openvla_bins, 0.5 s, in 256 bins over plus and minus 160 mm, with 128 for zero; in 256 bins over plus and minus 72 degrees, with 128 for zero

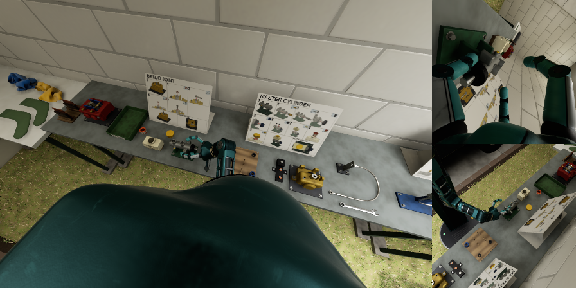R -150 25 771, -93 -10 36, -26 -51 -82, 88, tips 0 -60 152, 42 24 152, -42 24 153. Base. Camera 801, 0 -49 -87

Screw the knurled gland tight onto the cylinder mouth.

142 81 138 128 128 128 139 128 135 128 128 128 128 128 128 128 128 128 128
